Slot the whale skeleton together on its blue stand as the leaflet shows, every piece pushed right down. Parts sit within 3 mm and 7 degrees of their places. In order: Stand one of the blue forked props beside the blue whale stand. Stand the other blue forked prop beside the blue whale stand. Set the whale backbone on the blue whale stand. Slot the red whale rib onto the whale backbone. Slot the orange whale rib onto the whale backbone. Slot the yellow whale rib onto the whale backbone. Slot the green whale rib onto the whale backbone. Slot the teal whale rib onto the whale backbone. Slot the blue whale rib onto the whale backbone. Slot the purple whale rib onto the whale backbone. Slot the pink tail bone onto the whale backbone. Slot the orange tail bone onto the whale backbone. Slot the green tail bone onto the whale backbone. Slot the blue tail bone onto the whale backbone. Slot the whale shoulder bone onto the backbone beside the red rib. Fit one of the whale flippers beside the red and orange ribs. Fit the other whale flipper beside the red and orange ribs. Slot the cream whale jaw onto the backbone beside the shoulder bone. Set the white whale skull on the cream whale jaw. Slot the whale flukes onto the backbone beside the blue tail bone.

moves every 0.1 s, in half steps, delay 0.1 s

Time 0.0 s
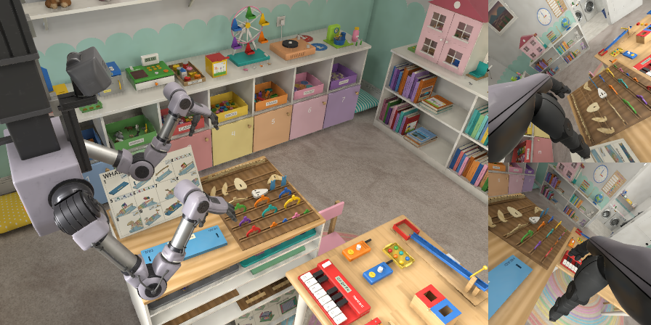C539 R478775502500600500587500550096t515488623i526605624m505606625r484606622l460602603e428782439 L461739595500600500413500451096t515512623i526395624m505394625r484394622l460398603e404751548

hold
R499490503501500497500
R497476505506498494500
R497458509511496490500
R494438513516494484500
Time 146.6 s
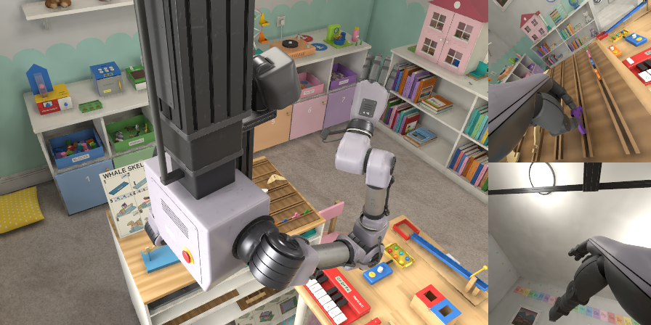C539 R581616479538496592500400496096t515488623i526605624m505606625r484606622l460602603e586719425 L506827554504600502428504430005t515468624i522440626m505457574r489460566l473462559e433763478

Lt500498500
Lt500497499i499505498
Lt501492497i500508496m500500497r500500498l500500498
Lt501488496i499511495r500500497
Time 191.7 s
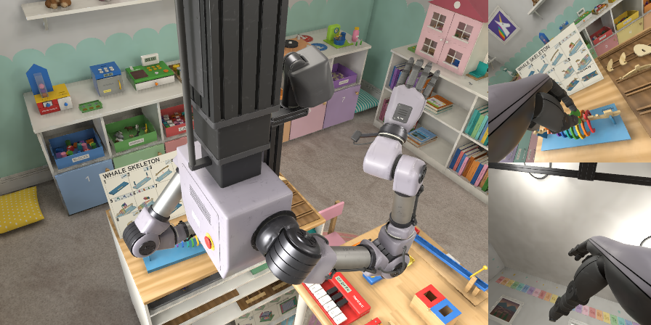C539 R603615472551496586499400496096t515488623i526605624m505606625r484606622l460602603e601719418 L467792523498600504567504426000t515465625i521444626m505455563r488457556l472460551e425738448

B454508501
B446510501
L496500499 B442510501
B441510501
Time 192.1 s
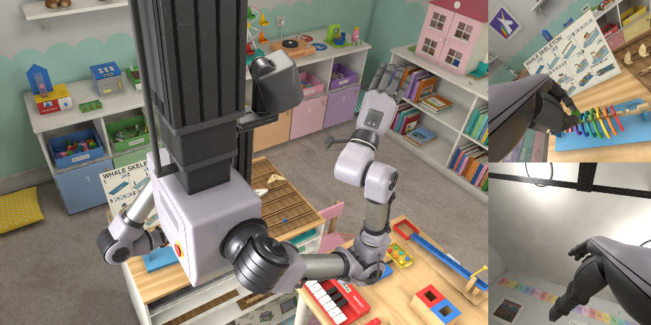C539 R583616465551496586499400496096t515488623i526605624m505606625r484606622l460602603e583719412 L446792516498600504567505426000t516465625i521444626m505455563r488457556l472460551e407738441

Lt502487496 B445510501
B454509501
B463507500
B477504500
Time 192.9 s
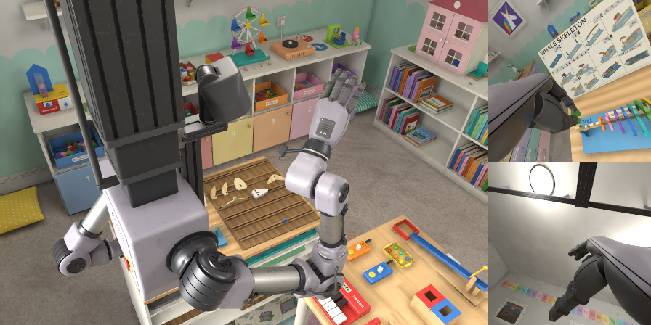C539 R557616456551496586499400496096t515488623i526605624m505606625r484606622l460602603e555719402 L420792507498600504567504426000t515465624i521444626m505455563r488457556l472460551e378738431

hold
hold
L496514506
L493530511
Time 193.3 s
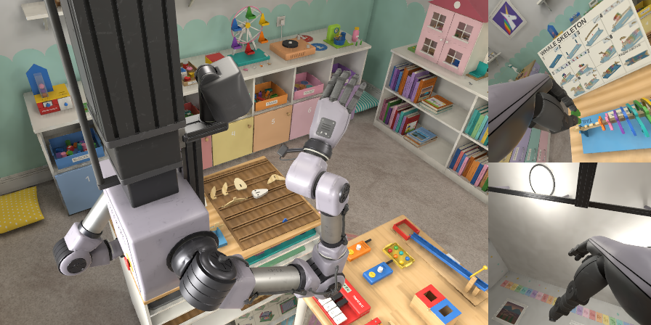C539 R558616456551496586499400496096t515488623i526605624m505606625r484606622l460602603e555719402 L420792507498600504567504426000t515465624i521444626m505455563r488457556l472460551e378738431

L496550508
L504562499
L505556496
L502538499
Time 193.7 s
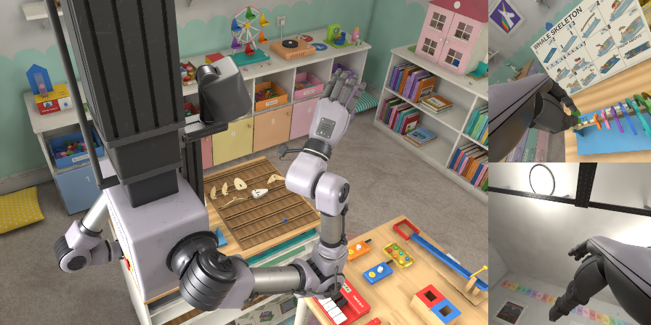C539 R557616456551496586499400496096t515488623i526605624m505606625r484606622l460602603e555719402 L420803508498600504567505426000t515465624i521444626m505455563r488457556l472460551e377739435

L501520502
hold
hold
hold
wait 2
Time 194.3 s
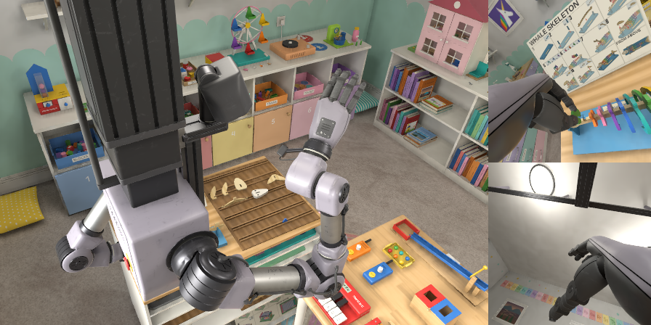C539 R557616456551496586499400496096t515488623i526605624m505606625r484606622l460602603e555719402 L420807508498600504567504426000t515465624i521444626m505455563r488457556l472460551e378740435

hold
L502500499
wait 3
L499502504497496499500
L500504506496494499500
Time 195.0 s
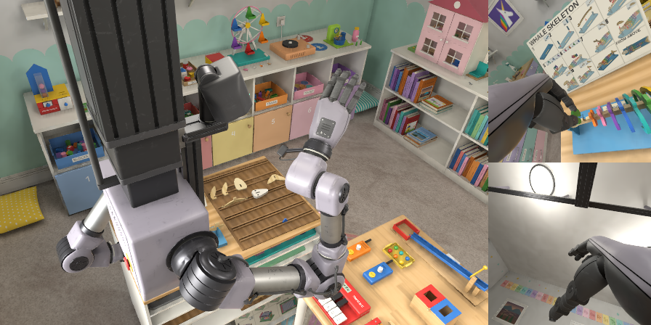C539 R557616456551496586499400496096t515488623i526605624m505606625r484606622l460602603e555719402 L420807508498600504567505426000t515465624i521444626m505455563r488457556l472460551e378740435

L502504508496494501500
L501506504496494501500
L501512502
L501518502
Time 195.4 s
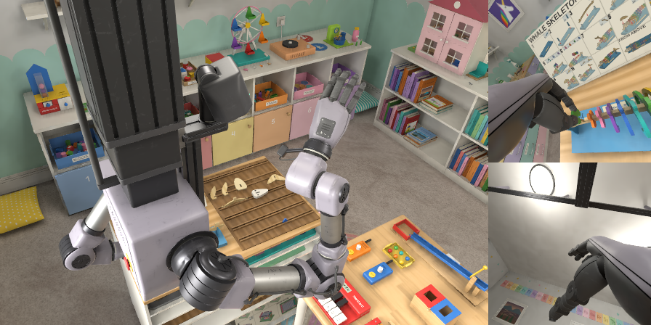C539 R557616456551496586499400496096t515488623i526605624m505606625r484606622l460602603e555719402 L421808509498600501570502429000t515465624i521444626m505455563r488457556l472460551e378742439

L502522499
L500522500
L500522500
L500522500
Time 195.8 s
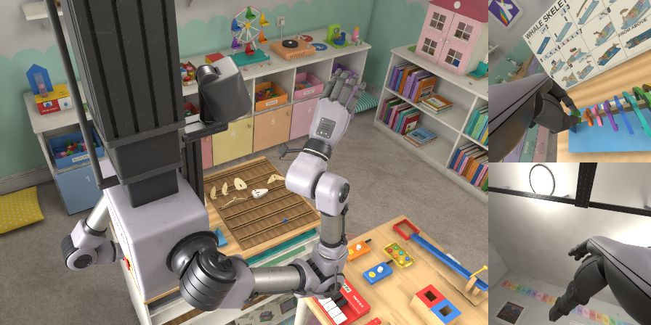C539 R557616456551496586499400496096t515488623i526605624m505606625r484606622l460602603e555719402 L421813509497600501570502429000t515465624i521444626m505455563r488457556l472460551e379744440

L500520500
L500518500
hold
hold
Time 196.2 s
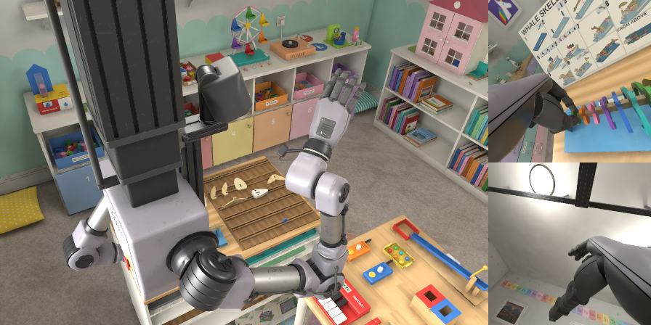C539 R557616456551496586499400496096t515488623i526605624m505606625r484606622l460602603e555719402 L421817509497600501570502429000t515465624i521444626m505455563r488457556l472460551e380745440

hold
Lt503490497i499510496
Lt501497499i500503499
Lt500501500i500499500
hold
L500502500t500501500i500499500
hold
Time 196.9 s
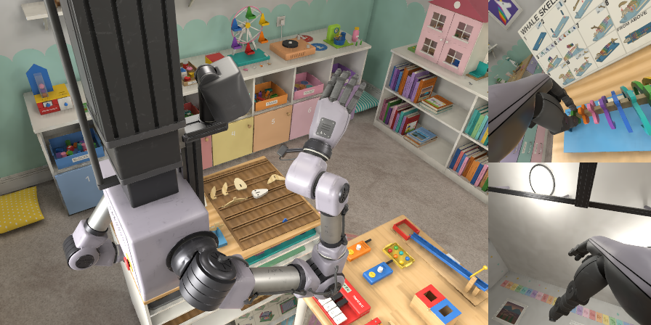C539 R557616456551496586499400496096t515488623i526605624m505606625r484606622l460602603e555719402 L421817509498600501570502429003t514466625i521442626m505455563r488457556l472460551e380745440

Lt500503500i500497500
Lt501507500i501492500m500501503r500501503l500501502
Lt501509500i501490499m500501506r500502506l500501504
Lt501505500i501494500m500500507r500503507l500501504
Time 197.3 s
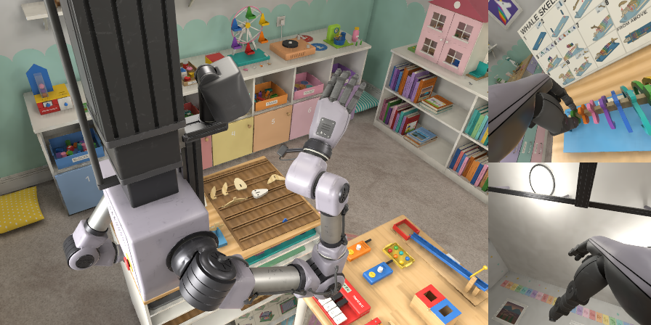C539 R557616456551496586499400496096t515488623i526605624m505606625r484606622l460602603e555719402 L421817509497600501570502429007t514469625i522439626m505455563r488457556l472460551e380745440

Lt500501500i500498500m500500506r500502506l500501505
Lm500500506r500501504l500501504
L500498500l500501503
L500486500t500499500l500501502
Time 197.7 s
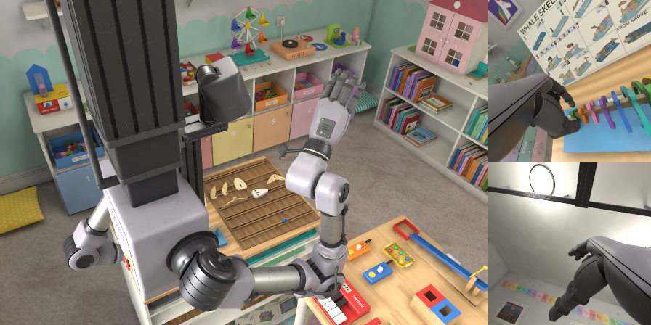C539 R557616456551496586499400496096t515488623i526605624m505606625r484606622l460602603e555719402 L421817509497600501570502429014t515474625i522433626m505456572r489460564l473461557e380745441

L503470501r500500501
L520462508500506500500
L542462518500514500500
L567474531499522498500
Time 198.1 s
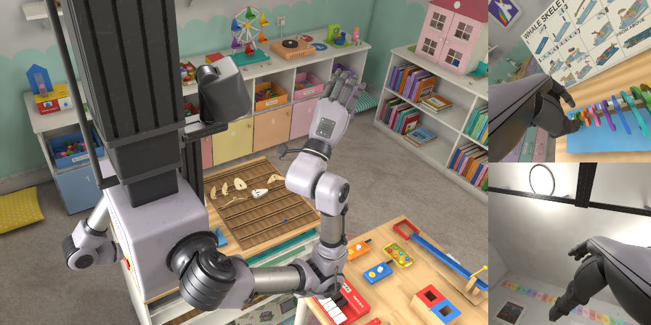C539 R557616456551496586499400496096t515488623i526605624m505606625r484606622l460602603e555719402 L422812510498600501569502428013t515473625i522433626m505456574r489460566l473462559e380744440

L584486540499530498500
L591494542500532500500
L595496541499534498500
L593500539499532498500
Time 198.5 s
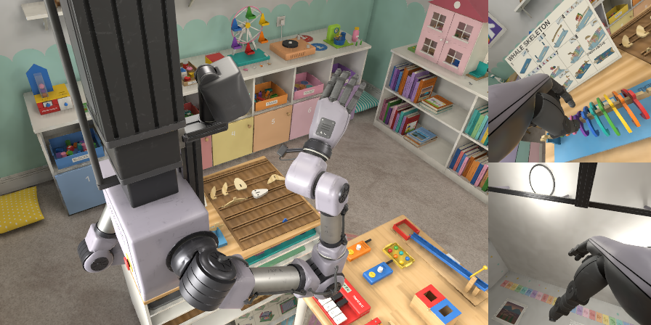C539 R557616456551496586499400496096t515488623i526605624m505606625r484606622l460602603e555719402 L439808518498600501553502415013t515473625i522433626m505456574r489460566l473462559e391752444

L593500541501532497500
L593500539501532497500
L595502539499532498500
L595502539499532498500
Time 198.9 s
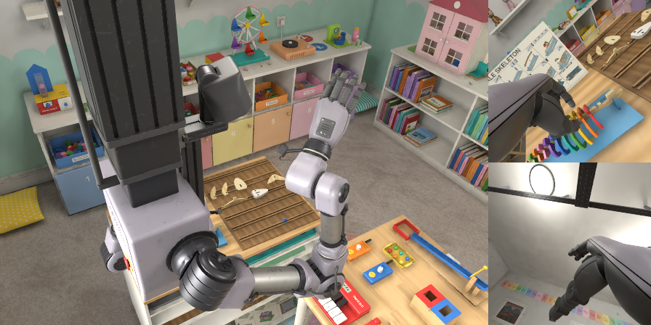C539 R557616456551496586499400496096t515488623i526605624m505606625r484606622l460602603e555719402 L460808527499600501531501405013t515473625i522433626m505456574r489460566l473462559e405760450

L595502539501532497500
L596502536501534497500
L595502534501534497500
L595502534501532497500
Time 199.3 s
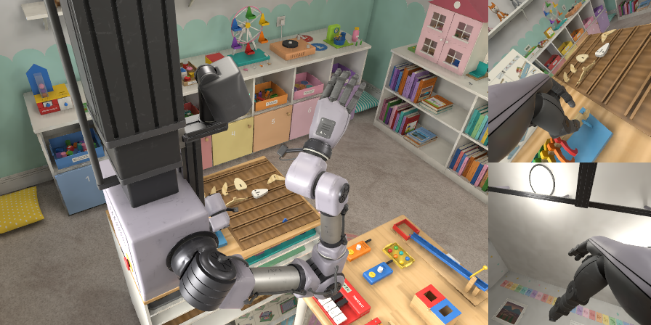C539 R557616456551496586499400496096t515488623i526605624m505606625r484606622l460602603e555719402 L481809535500600501506501400013t515473625i522433626m505456574r489460566l473462559e419764458

L595502534501532497500
L597502534502532499500
L595502532502532499500
L596502532501532497500
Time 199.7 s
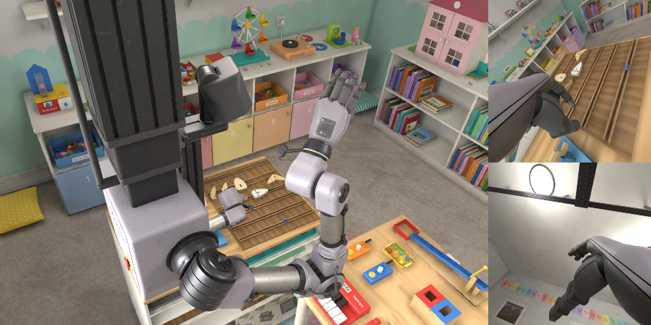C539 R557616456551496586499400496096t515488623i526605624m505606625r484606622l460602603e555719402 L502809542501600502482502402013t515473625i522433626m505456574r489460566l473462559e433765466

L595502532501532497500
L595502532501532497500
L595502532501534497500
L596500532501534497500
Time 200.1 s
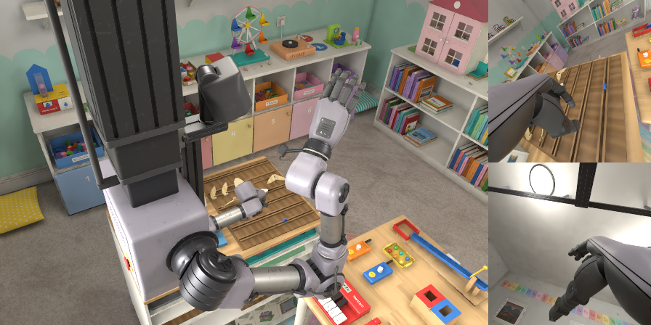C539 R557616456551496586499400496096t515488623i526605624m505606625r484606622l460602603e555719402 L523810549502600502458503409013t515473625i522433626m505456574r489460566l473462559e448763476

L593500529501532497500
L586500527501530497500
L573500523499526498500
L552500517500518500500
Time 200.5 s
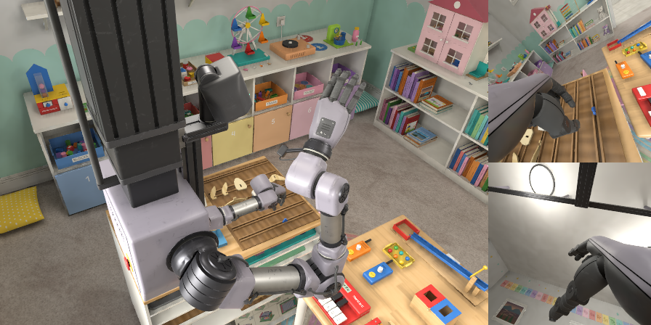C539 R557616456551496586499400496096t515488623i526605624m505606625r484606622l460602603e555719402 L544810556503600502437504422013t515473625i522433626m505456574r489460566l473462559e463757486

L533502510502512499500
L516502503
hold
hold
